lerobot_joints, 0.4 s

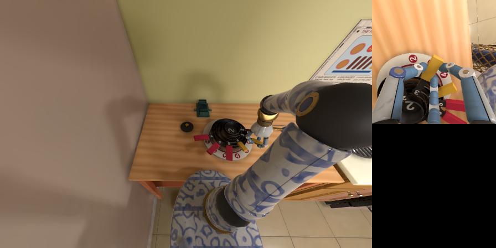R joints 52 13 25 122 -23 50 -147, 350 -225 128, -11 -17 -98, -70 71 -5, 25, tips 0 -24 147, 17 9 145, -16 10 146. Torso joints 569. Base. Head 0 52. Camera 15 151 707, 62 0 -78, 0 -100 0
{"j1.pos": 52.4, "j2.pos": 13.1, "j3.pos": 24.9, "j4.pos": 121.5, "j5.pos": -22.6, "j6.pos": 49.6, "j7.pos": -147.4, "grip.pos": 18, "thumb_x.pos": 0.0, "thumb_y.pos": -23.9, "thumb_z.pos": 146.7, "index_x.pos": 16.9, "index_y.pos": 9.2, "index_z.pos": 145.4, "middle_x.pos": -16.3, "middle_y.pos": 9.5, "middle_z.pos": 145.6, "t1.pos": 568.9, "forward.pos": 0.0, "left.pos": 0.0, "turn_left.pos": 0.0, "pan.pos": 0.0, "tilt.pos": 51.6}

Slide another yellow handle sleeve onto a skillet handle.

{"j1.pos": 47.9, "j2.pos": 15.7, "j3.pos": 25.9, "j4.pos": 119.8, "j5.pos": -23.8, "j6.pos": 50.4, "j7.pos": -141.4, "grip.pos": 7, "thumb_x.pos": 0.0, "thumb_y.pos": -3.9, "thumb_z.pos": 137.7, "index_x.pos": 9.5, "index_y.pos": -4.4, "index_z.pos": 139.4, "middle_x.pos": -10.0, "middle_y.pos": -4.4, "middle_z.pos": 140.1, "t1.pos": 568.9, "forward.pos": 0.0, "left.pos": 0.1, "turn_left.pos": 0.0, "pan.pos": 0.0, "tilt.pos": 51.6}
